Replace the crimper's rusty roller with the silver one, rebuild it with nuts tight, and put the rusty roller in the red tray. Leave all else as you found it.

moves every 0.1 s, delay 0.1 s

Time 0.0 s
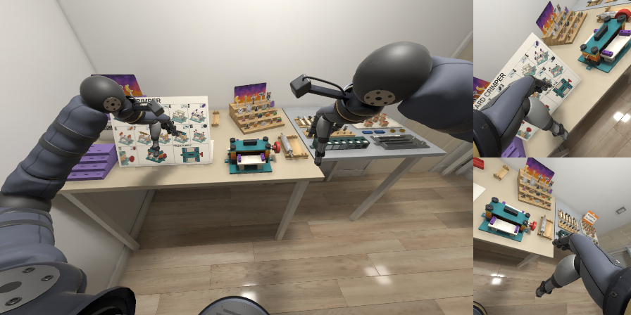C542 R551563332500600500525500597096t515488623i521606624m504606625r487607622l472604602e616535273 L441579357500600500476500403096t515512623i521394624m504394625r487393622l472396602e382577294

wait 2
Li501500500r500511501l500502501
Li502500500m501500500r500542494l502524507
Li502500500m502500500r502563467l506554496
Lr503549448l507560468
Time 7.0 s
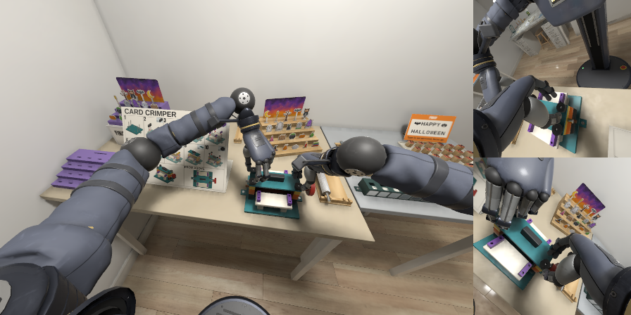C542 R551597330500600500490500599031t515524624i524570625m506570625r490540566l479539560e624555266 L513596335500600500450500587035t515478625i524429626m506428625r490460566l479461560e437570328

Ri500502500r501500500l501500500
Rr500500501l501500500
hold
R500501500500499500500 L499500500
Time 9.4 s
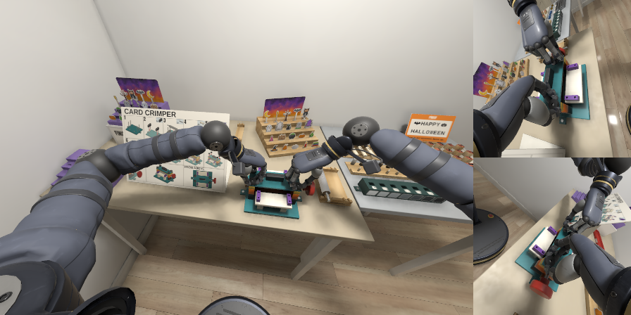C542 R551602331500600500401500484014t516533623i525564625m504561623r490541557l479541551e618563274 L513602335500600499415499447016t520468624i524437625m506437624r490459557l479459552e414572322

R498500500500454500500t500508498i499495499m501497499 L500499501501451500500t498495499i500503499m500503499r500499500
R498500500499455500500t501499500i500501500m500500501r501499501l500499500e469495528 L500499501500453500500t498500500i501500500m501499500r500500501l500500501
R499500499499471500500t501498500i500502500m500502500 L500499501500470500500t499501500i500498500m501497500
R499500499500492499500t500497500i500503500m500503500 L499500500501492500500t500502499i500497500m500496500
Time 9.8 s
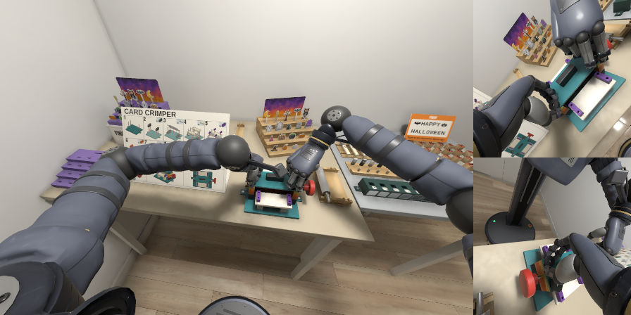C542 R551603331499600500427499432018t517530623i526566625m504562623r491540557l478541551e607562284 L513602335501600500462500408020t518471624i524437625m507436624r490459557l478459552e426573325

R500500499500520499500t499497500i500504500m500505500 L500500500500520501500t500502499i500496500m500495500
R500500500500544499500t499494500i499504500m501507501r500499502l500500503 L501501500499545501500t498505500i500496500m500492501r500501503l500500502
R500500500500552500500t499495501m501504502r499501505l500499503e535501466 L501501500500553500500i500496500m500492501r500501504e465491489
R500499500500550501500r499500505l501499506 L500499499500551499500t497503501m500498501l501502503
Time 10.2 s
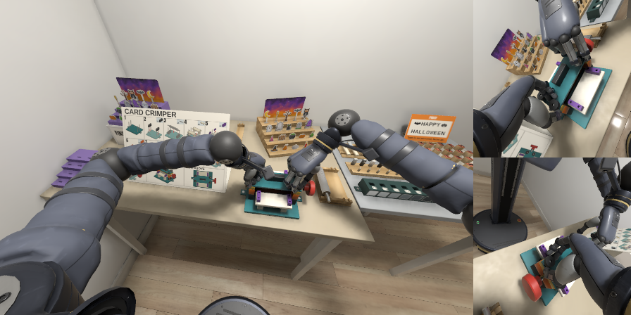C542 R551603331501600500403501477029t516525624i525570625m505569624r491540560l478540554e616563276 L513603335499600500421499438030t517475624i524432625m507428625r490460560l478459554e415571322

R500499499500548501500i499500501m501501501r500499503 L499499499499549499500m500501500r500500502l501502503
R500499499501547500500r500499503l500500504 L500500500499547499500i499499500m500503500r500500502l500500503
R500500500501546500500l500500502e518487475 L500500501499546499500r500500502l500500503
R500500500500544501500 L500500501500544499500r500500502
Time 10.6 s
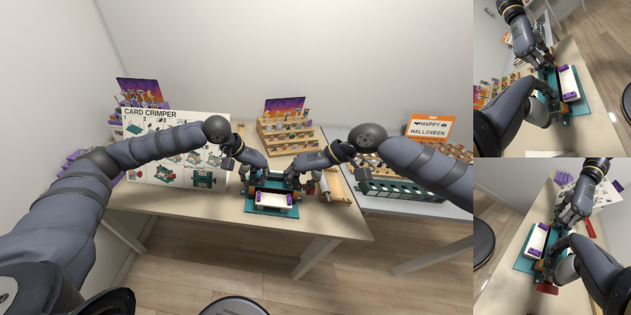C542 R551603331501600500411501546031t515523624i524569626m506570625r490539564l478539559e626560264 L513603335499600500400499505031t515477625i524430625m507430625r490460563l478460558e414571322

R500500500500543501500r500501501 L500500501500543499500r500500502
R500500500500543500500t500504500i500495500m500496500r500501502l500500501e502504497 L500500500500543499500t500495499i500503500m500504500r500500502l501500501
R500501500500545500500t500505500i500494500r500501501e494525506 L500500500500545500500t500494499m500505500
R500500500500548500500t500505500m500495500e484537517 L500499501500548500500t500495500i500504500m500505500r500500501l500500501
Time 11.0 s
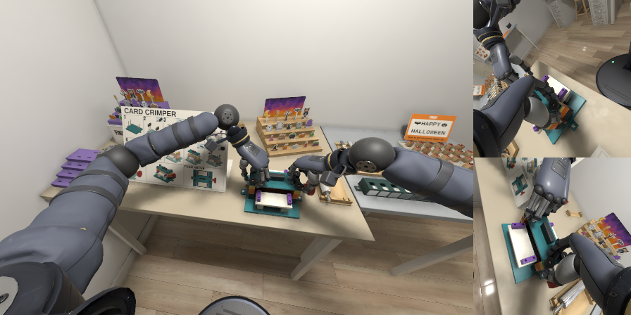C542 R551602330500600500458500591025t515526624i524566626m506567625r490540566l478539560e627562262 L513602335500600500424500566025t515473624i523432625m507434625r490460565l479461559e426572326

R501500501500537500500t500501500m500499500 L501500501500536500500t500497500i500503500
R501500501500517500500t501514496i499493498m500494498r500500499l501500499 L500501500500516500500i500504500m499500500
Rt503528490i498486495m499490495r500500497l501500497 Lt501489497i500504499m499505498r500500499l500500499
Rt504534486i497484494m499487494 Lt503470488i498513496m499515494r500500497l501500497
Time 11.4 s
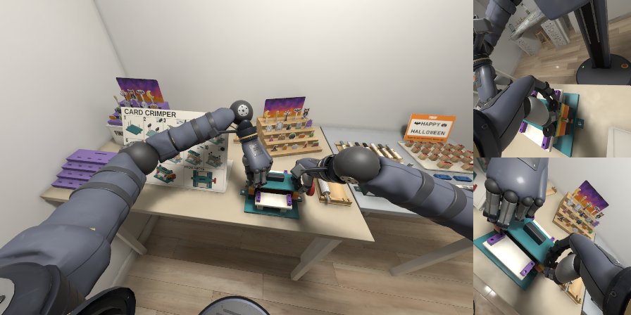C542 R551603330500600500490500599018t515529624i524562625m506562624r490540565l479539559e623568266 L513603335500600500450501586019t515470624i523436625m506435625r490460566l478461560e435571328

Rt503530488i498486495m500489495r500500497l501500497 Lt506458477i497519491m499522488
R500500501500487500500t503528489i498486495r500500497 L501500500500487500500t504464483i498515494m500519491r500500497l501500497
R500500501500467500500t502524491i498487496m500490497r500500497l500500498 L501500500500467500500t503468486m502517493r500500497
R500500501499455500500t501520494i498491497m499493498r500500497l500500498 L501499499501455500500t501472488i498514495m503512495l500500498
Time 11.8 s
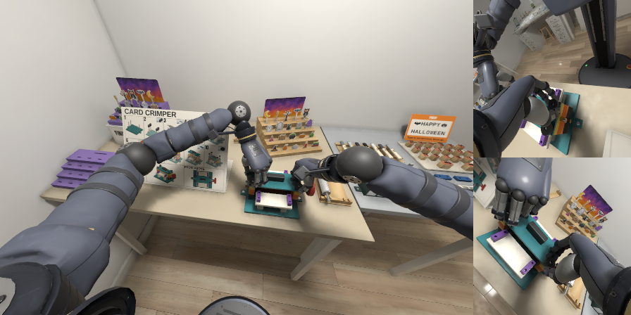C542 R550603330500600500467500595017t516530624i524561625m507562624r490540561l479539555e625568263 L513603336500600500431500573015t516468623i524438624m505439624r490460562l479461556e429572326

R500500501500453500500t500514496i499493498m499496499r500500497l500500498 L500500499500453500500t501475490i498510497m500512495r500500497l500500498e463498490
R500500501500454500500t500510497i499495498m500497499l500501498 L500500500500453499500t500482494i498506499m500508497l500499498
R500500501500454501500t500507498i500497499m500499500r500501498l500501498 L501500500500454500500t500489497i499503500m501505498r500499497l500499498
R500501501500453501500t500505499i500497499m501500500 L501500500500453500500t499493498i499502500m501504499l500499498
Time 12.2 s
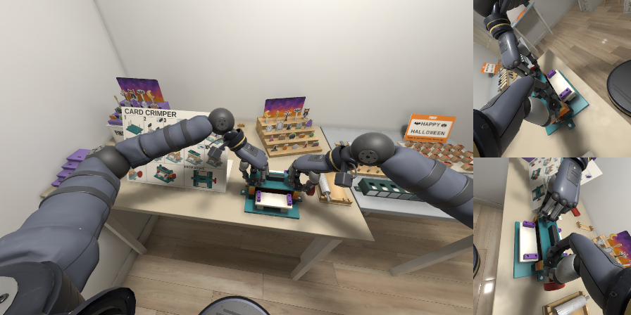C542 R551602330500600500414501551019t515529624i524562625m506562624r491540558l479540553e625569263 L513602336499600500401499511016t515469624i524437625m505438625r490460559l479460553e415570322

R500500501500452500500t500508498m500499499r499502500l500501499 L501501500500452500500t499495499i499501500m501503499l500499498e491511494
R500500501500449500500t500512497i499494499m500497499r499502499 L500501500500450499500t500496499i499500500m501502500r500499499e509533495
R500501501500447500500t500511498i499495499m500496499r500501499 L500501501500447500500t501497500m500502500e525541498
R500500500500444500500t500504499i500498499m500499499r500499500 L500501501499444500500t501498500i500501500m500501500l500500501
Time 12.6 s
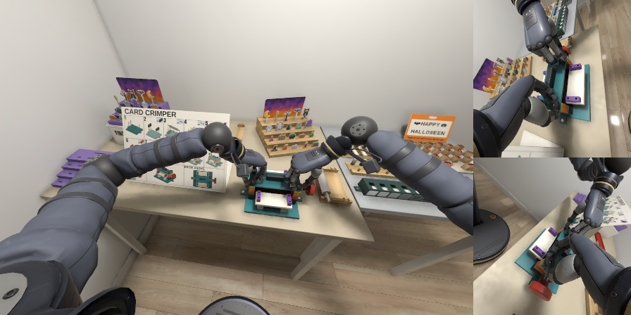C542 R551602331500600500402500478019t515529624i524563626m506563624r490542557l478541552e615570275 L513603335500600500420500440019t513470624i523436625m506437626r490459557l478459552e417581320

R500500500500444500500t500499500i500501500m500501500l500499500 L500500500500444500500t501500500i501501500m499500500r500501501
R500500500500463500500t500497500i500502500m500502500r500499500e475493523 L500500500501462500500t501501500i501499500m500498500
R500500500500489499500t500496500i500503500m500504501 L501500500500488501500t502503500i500497500m500496500
R501500499500520498500t500496500i500504500m500505501 L501500499499520502500t502503500i500495500m500495500
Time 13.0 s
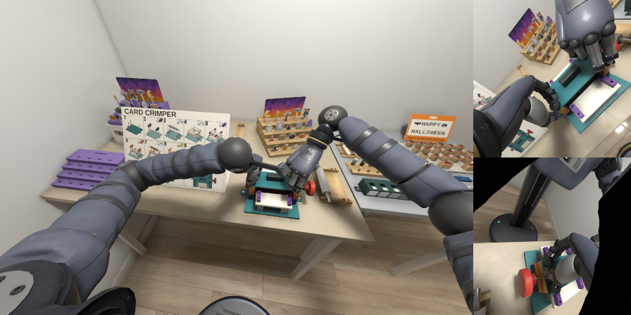C542 R550602330499600500427499431024t516526624i524565626m506565625r490541557l478540552e605568285 L513602335501600500462501408022t513473624i524435625m506436625r490460558l478459553e428584323

R501501500500545499500i500504500m500504500r500500502l501500502 L501501500500545501500t502504500m500493500r500500502l501501502
R501501500500554500500i500503500r500499504l501499503e536505464 L499501500500554500500t501502500i500497500m500495500l501502503
R500499500501554500500 L499500500500554500500r500499504l500501502
R500500500501552500500t499500500 L499500501500552500500m500499500r500500504l500500502
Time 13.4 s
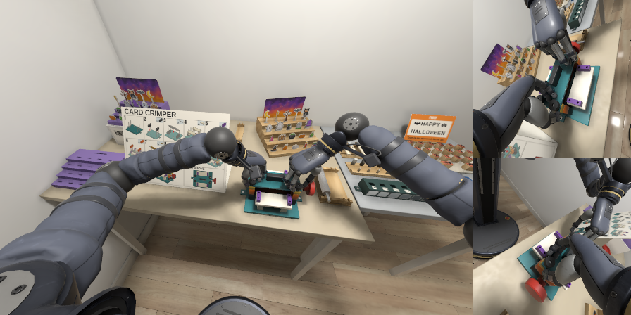C542 R551603331501600500400501497031t516523624i524569626m506569625r490540560l479539554e618569272 L513603335499600500410499457031t515476624i524431625m506430625r491460561l479461555e416581320

R500500499500550501500i499501500m500501501r500500502l500500502 L499500501499550500500r499500504l500500502
R500500499500549501500e518491476 L500500501499549499500m500501500
R500500500500548500500r500500502l500500502 L500500501500547499500r500500502l500500502
R500500500500546500500t500501500i500499500m500499500r500500504l500500504e504504492 L500500501500546500500t500499500i500501500r500500502l501500503
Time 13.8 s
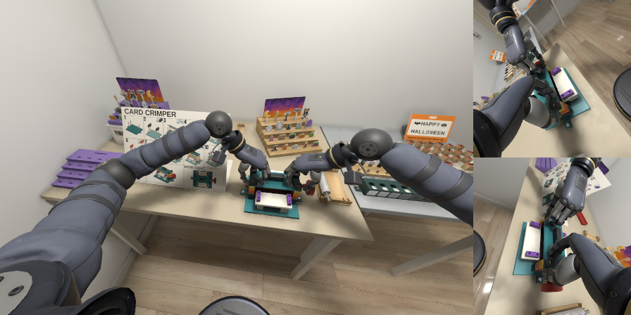C542 R550602330501600499425501566031t515523624i523570625m506570625r490540563l478539556e626566262 L513602336500600500404500528031t515476624i524430625m506430625r490460565l478461557e421580322

R499500500500547500500t500505500i500495500m500495500e492527503 L500500500500548500500t500495500i500505500m500505500
R500501500500551500500t500505500e482535514 L501500500500551500500
R501500501501544500500t500505500i500495500m500495500 L500499500500543500500t500495500i500505500m500505500
R500499501501523500500t500503499i500498499m500498499l501500500 L500500500500522500500t501494499i499503499m500503499r500500499l500500499
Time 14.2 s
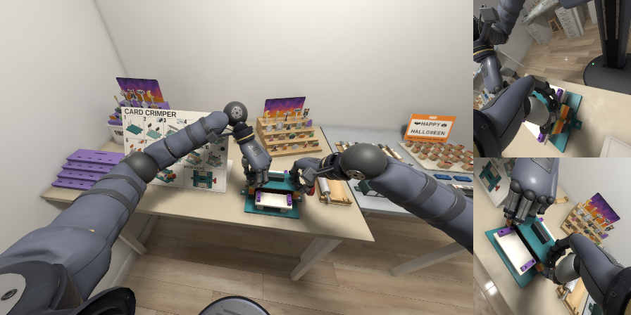C542 R550602330499600500484500599022t515528625i523565626m506564625r490540566l478539560e621577265 L513602335500600500445500584021t515472625i524435625m506435625r490460566l479461560e436577326

R500500500500497499500t501512497i499495498m500496498r500501498l501500498 L500500500500496500500t501486496i499506498m500506497r500500497l500500497
R500501500499471499500t503521493i499491497m499492496r500500497 L500500500501470500500t502477492i498510497m500509496
R500500500499455500500t502514496i499494499m500495498l501500497 L500500500501455500500t502476491i498510497m500510496r500500497l500500497e461504491
R500499500500450501500t501514496i499493499r500500497 L500500500500450500500i498511497m500511496r500500497
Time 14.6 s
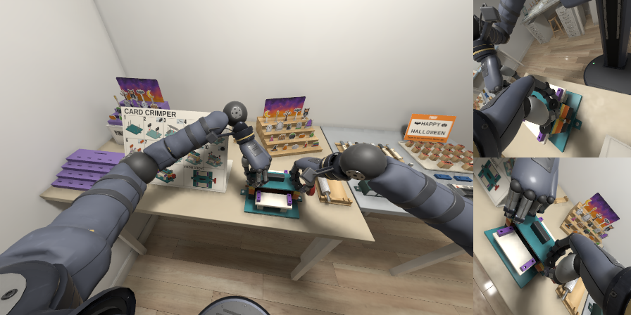C542 R551603330501600499453501588018t516530624i523563625m506562624r490540564l479539558e624576262 L513602336500600501420499561017t515469624i524437625m506436624r490460563l479460557e428579324

R500499501500450501500t501517495i499491498m500494498r500500497l500500497 L500500500500450500500l501499498
R500500501500450500500t501520493i499490496m500492497r500500497 L500499500500450499500t502479492m499510496r500500497l501499498
R500500500500449500500r500500497l500500498 L501500500500450499500t502481494i499509498m499509497l500499498e484508491
R500500500500447500500t500518494i499491497m500494497r500500497l500501498 L501500500500448500500t501485496i499506498m500506498r500499497l500500498e503527491
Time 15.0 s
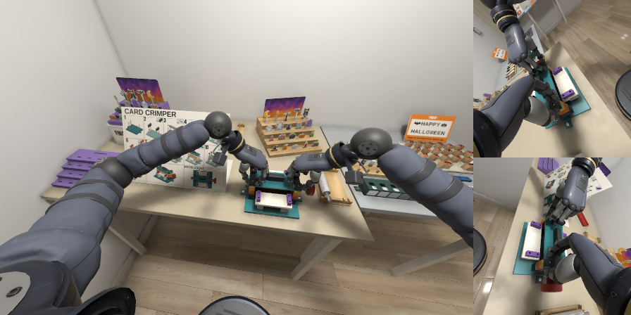C542 R551602331501600499405501532017t516530624i524563625m506562624r491540560l479539555e621576266 L513602336500600500401500489017t515469624i524438625m506437625r490460560l479459554e416580320

R500500500500445501500t500517495l500501498 L501500500499445500500t501488497i499505499m500505499r500499497l500500498e516528495
R500499500500443501500t500510497i499495499m500496499l500500499 L500500501499443500500t501493498i499503499m500503499r500500499l500500499
R500499500500442500500t500502500i499499500m500499500r500500501l500499501e465487538 L500500501500442501500t501498499i500501500m500501499r500501501l500500501
R500499500500450499500t500499500i500501500m500501500e472478530 L500500501501450501500t501500500i500499500m500499500
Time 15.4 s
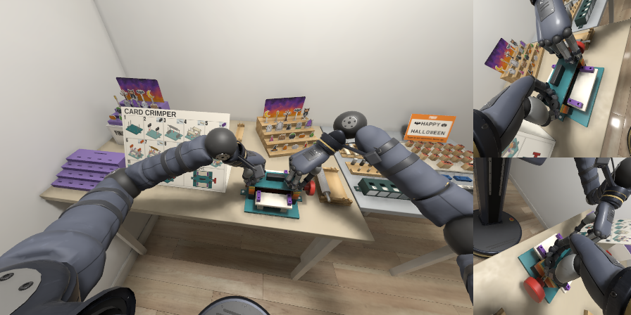C542 R550602330499600500414499450019t515530624i524564625m507562625r491540558l479540553e608573281 L513602335500600499442500419019t514471624i524438625m506436625r490460558l478459553e425588320

R500500500500473499500t500498500i500502500m500502500 L500500500501472500500t501501500i500497500m500498500
R500500500500501499500t500497500i500503500m500503500 L500500500500500501500t501502500i500495500m500496500r500500501
R501500500501531499500t500497500i500503500m500503500e522503481 L500501500499531502500t501504500i500494500m500494500r500500502l500500501
R501500500501551500500i500501500m500503500r500500501 L500501500500551501500m500492501r500500503l501501503e466498491
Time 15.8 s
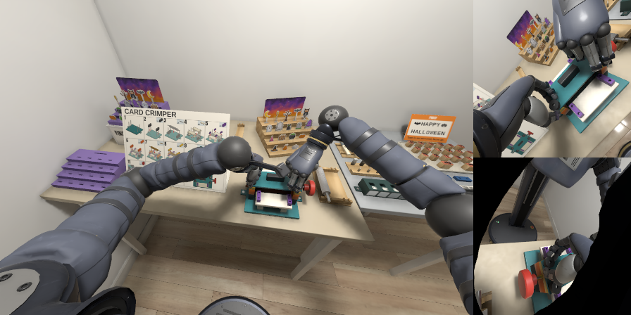C542 R550603331501600500415501447025t516526624i524567625m507566625r491540559l479539554e608570282 L513603335500600500444500417026t515474624i524433625m506433625r490460560l478459554e426588320

R501500499500557500500t500498500i500501500m500503500r500500502l500500502e535510462 L499500500500557500500m500494501r500500504l501501504
R500500499500557500500i500501500m500503500 L499500500500557500500m500499500l500501504e482489498
R500500500500555501500i500502500r500500502 L500500500499554500500r500499503l500501502
R500500500501552501500r500500502l500500502 L500500500499552499500m500502500r500500502l500500502
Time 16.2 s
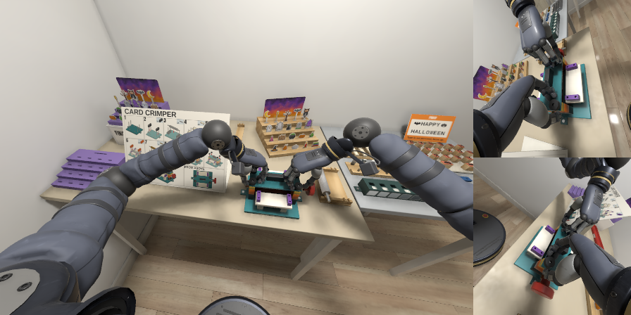C542 R551602331501600499404501529029t516525624i524569625m507569625r491540561l478539556e622572267 L513602336499600500401499486031t515476624i524430625m506429625r490460564l479461558e418585319

R500500499501550500500m500501501 L500499500499551499500r500500502
R499500499500548500500t499499500r499500502e504509490 L500500501500549500500
R499500500500549501500t499504500i500495500m500496500r499500503l501500503e490530501 L500500500500549500500t500495500i500505500m500505500
R499500501500553501500m500495500l501500502e481535511 L500500500500552500500
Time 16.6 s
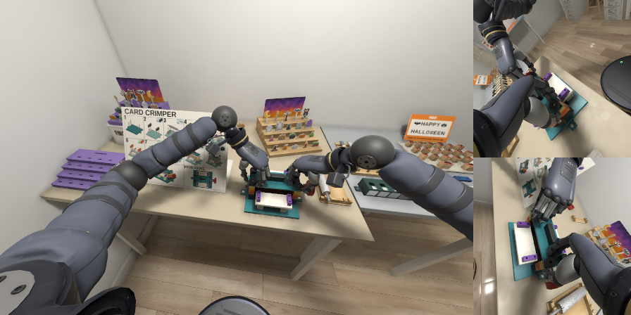C542 R550602330500600500449500586029t515525624i524568625m507569625r490540564l478539558e623577262 L513602335500600500418500558029t515475624i524431625m506431625r490460566l479461559e429582323

R501500501500547500500t500504500i500495500m500495500 L500500501500546500500t500495500i499505500m500505500
R500499500501526500500t501501500i499500500m499500500 L500500500500526500500t501495499m500502499
R500500500500508499500t502509498i499497499m499499499r500501499l500500499 Lt501487497i499505499m500505498r500500498l500500498
Rt502517495i499494498m499495497r500500497l500500497 L500500500t502479493i499510497m500509496r500500497
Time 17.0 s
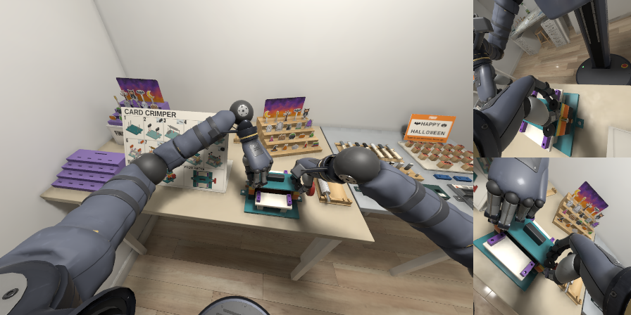C542 R550602330499600501490499599021t515528624i523564625m506564625r490540565l479539559e618582266 L513603336500600500450500587019t515470624i523436625m506436625r490460565l479461559e439580326

Rt502514496i499495498m500496498l501500497 Lt502476491i499511496m500510496l501500497
R500500501500491500500t502516495i499494498m500495498r500500497 L500500500500491500500t503477492i498512496m500510496r500500497
R500500501499469500500t502519494i499493498m500494498r500500497l501501498 L500500499500469500500t502479493r500500497l501499498
R500500500499452500500t502522492i499492497m500493497l500500498e518481485 L500499499500452500500t503481494i498510497m499508497r500500497l500500498
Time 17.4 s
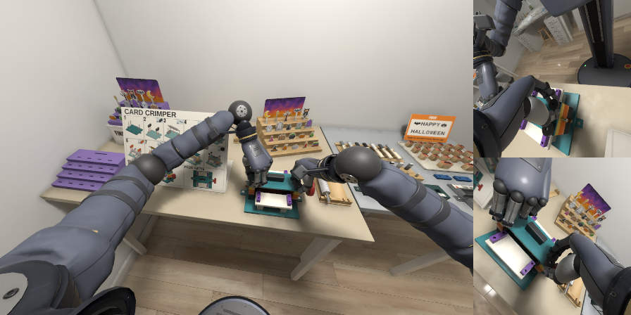C542 R550603330500600499470501595018t516530624i523562624m506563624r490540562l479540556e620582264 L513603336499600500433500574017t514469624i523437625m507438624r490460562l479460556e434581325

R500500500500448500500t501522492r500500497l500500498e515474491 L500499500500448500500t503483495i499508498m499506498r500500497l500500498
R500500501500449501500t501523492i499490497m500491497l500500498 L500500500500450499500t503487497i499506499m500504499l500500498
R500500501500449501500r500501497l500501498 L500500500501450499500t502490497i499505499m500503499r500499497l500499498
R500500501500449501500l500501498 L500500500500449500500t502492498i500504499m500502500l500499498e489517489
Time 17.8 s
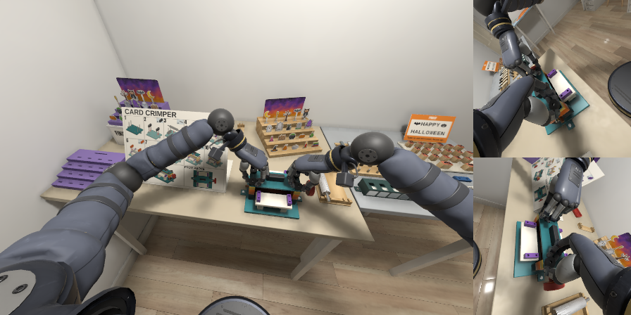C542 R551603330501600500412501547017t516531624i524562624m506563624r490540558l478540553e622575264 L513603336500600501400500506018t514470624i523436626m506437625r491460558l479460553e419584320

R500500501500447501500 L500500500499448500500t502494499i500503499m500501500r499499499e502521492
R500500501500445501500 L501500500500445500500t502496499i500502499r499498500
R499500501500443500500t500512496i499494498m500494498 L501500500500443500500t501497500i499501500m500501500r500499500
R499500500499441500500t500501500i500499500m500499500e464488538 L501500501500442500500t500499500i499500500r501501500
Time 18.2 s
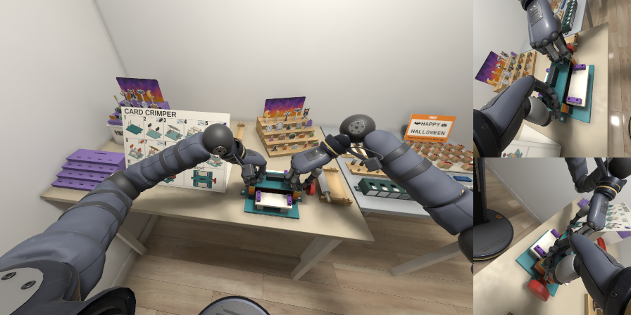C542 R551602331500600501405500468017t516531624i524563625m506563624r490541557l478541552e612575278 L513602335500600500427500432019t514471625i524436625m506437625r490458557l479459552e423589319

R499500500499452500500t500499500i500501500m500501500e472480530 L500500501500452500500t500501500i500499500m500499500
R500500500499475500500t500498500i500503500m500503500 L500500500500475501500t501502500i500497500m500497500
R500500500500504500500t499497500i500504500m500504500 L501500499500504501500t501502499i500496500m500495500
R500500500500533499500 L501501500500534502500t502504499i500495500m500495500r500500502l500500502
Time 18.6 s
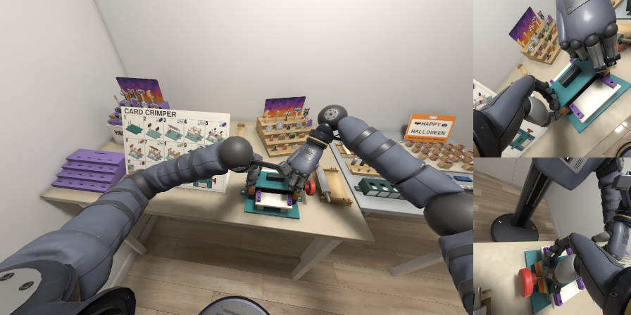C542 R550602330500600500424500435023t517527624i524566625m506566624r490541557l478541552e605570284 L513602335501600500457500410025t514474625i524433626m506434625r491460557l479459552e430590320

R501500499500552499500t499498500i500501500r500500501l500500501 L499501500500552501500m500495500r499500504l500501503
R500500499500557500500t499498500i500501500m500502500r500500502l501498502 L499500500500557500500t501502500m500498500r499501504
R500499499500556501500t499498500i500502500r500501505l501499505 L499499500500556500500r499500505l501502503
R500499500500554501500m500502501r500500504 L500499501499554500500r500500504l501502503e499496501
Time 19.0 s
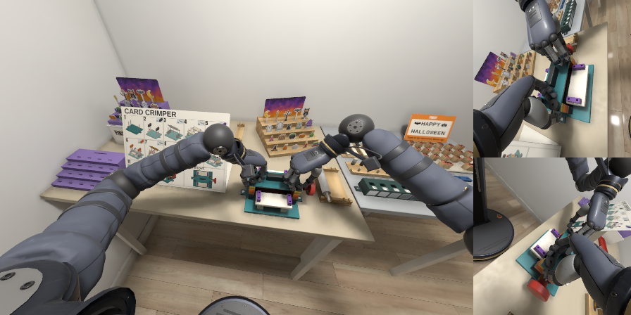C542 R551602331501600500401501510028t516525624i524568625m506569624r490541560l479539554e619573270 L513602335499600500405499468031t515477624i524430625m506430625r490460562l479461555e419587318

R501500500501552500500l500499503 L500500501499552499500r500499503
R500500500501550500500r500500502l500500502 L500500500499550499500r500500502l500500502
R499500499500548501500r500500502l500500502e502513491 L500500500500548499500
R499499500500549501500t499504500i499497500m500495500r500500504l500500502e489532502 L500500500500550500500t500496500i500505500m500505500r500500501l500499502
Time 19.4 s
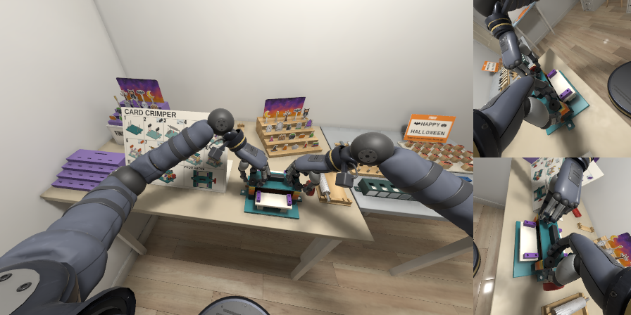C542 R551602330501600500435501576030t516524624i524569625m506570625r490541563l479539558e625574262 L513602335500600500409500542031t515477624i524430625m506430625r490460565l479462558e427586322

R500500500500553500500i499497501e482529513 L500500500500553500500
R501500501500546500500i500497501m500495500 L501499501500545500500t500496500i500506500m500505500e531480512
R500499501501524500500t500503500i500496500 L500500501500523500500t500496500i500503500
R500500500500497499500t501505499i500498499m500499499r500500499 L499500500501496500500t500498500
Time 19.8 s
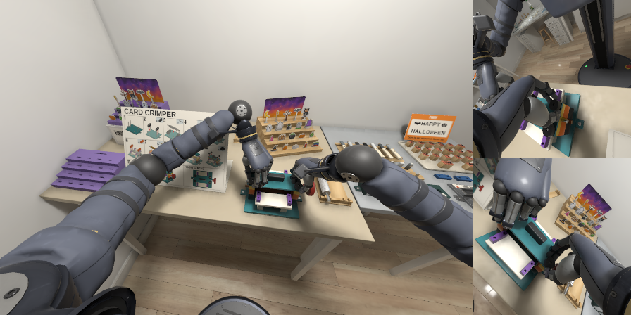C542 R550602331499600501489499599023t514527624i524565626m506563625r490540566l478539559e619581266 L513602336500600499449500586021t515472624i524436626m506436625r490460566l479461560e438579326

R499501500499469499500t502514497i499495498m500495498r500500497l501501498 L499501500501469500500t501490497i499506498m500505498r500500498l500500498
R500501500499452500500t503522493i499492497m500491496 L499500500500452500500t501488497i499506498m500506498r500500497l501500497
R500500500499448500500t502523492i499491497m499491496r500500497l501501497 L499500500500448500500t502489497m500505498r500500497
R499500501500448500500t502523492i499489497m499490496r500500497 L500500500500448500500t503486496i499507498m500506497r500500497l501499497
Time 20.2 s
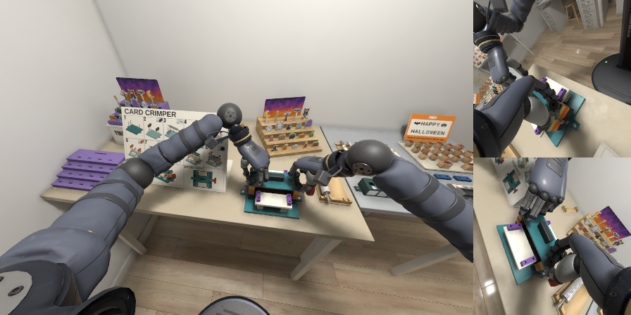C542 R551602330501600499435501576017t515531624i524564625m506562624r490541563l479540557e622580262 L513602336499600500409499542018t514470624i524437625m506437625r490460563l479461557e425583322

R499499501500448501500r500500497l500500498 L500500500500448499500t503484495i499508497m500507497r500500497e475508488
R500499500500447501500r500500497l500500498 L500500500500447499500t503482494i498510497m500508497r500500497l500500498e489516489
R500500500500445500500t501521493r500500497l500500498 L500499500500445500500t503480493m499509496r500500497l500500498
R499500500500444500500t500518494i498491497m500493497 L500499500500444500500i498510497e510509500
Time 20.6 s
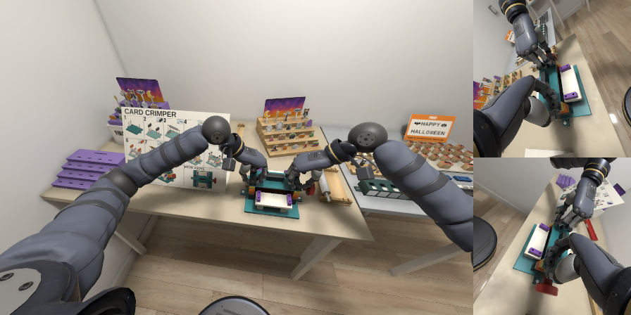C542 R551602330500600500400500506016t515531624i524563625m505561624r490540560l479540554e616579271 L513602335499600500407499464017t515469623i524437625m506438624r490460560l479460554e419587318

R500500500500443500500t500509498i499496499m500496499r500500499e469488537 L501500500500443500500t501491497i499505498m500504498r500500499
R500500500500441500500t501500500i501500500m500501500r500500502l500500501e467481536 L501499500500442500500t500501500i501500500m501500500r500500502l500500501
R500499500500456500500t500499500i500501500m500501500 L500499501501456500500t500502500i500498500m501498500
R500500500500481500500t500498500i500503500m500503500r500500501 L500499500501480500500t501503500i500497500m500497500r500500501
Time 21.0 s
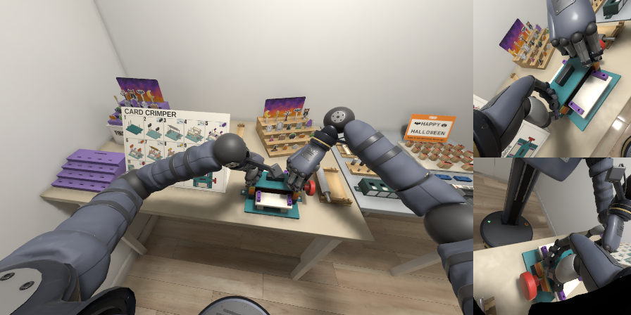C542 R550602330499600500425499433020t516529624i525565625m505562624r491540560l479540554e604573284 L513602335501600500459501409020t514472624i524436625m506437624r490460561l479460554e431590320

R500500499500511499500t499497500i500503500m500504500 L501500499500511501500t501503500i500496500m500496500
R501500499500539499500t499496500i500503500m500504500 L501500500499539502500
R501500500500554499500m500503500r500500501l500500501e536507466 L499500500499554501500t500501500i500498500m500497500r500500501l500500501
R500500500500557500500m500503500r500500502l500500502 L499500500500557500500t500501500i500498500r500500502l500500502
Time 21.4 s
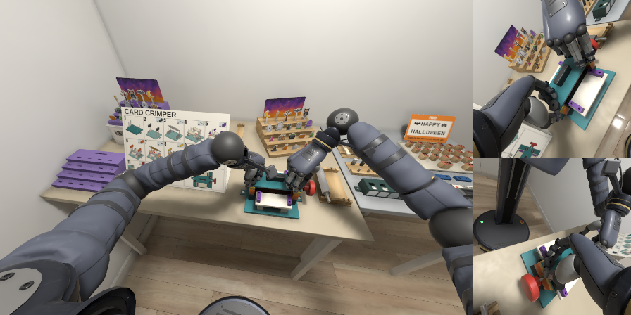C542 R551602330501600500404501473028t515525624i524568625m505567624r491540561l478540555e612575277 L513602335499600500424499435027t514475624i524432625m506433624r491460561l479460555e422588319

R500500500501556500500 L499500500500556499500i499498500m500498500l500500503
R500500500501554501500i500501500m501502501r500500502l500500502 L500499501499554499500t500501501m500498501r500500502
R500499500501552501500t500499500r500500502 L500499501499552499500m500499501r500500502l500500502
R500500499500550500500l500500502 L500499501500551499500r500500502
